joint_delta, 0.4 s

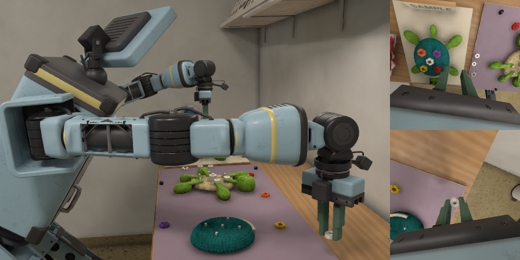R joints 126 37 -95 40 -87 90 -30, 671 -444 86, 1 -1 -100, 54 -84 2, 20. L joints 137 62 -88 99 99 -103 -150, 506 373 192, 0 -1 -100, -13 -99 1, 28. Torso joints 326. Base. Camera 352 -1102 440, 7 98 -19, 100 -8 -3

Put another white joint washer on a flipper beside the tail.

R555564460773531500705480 L505499503499502495500500 T496
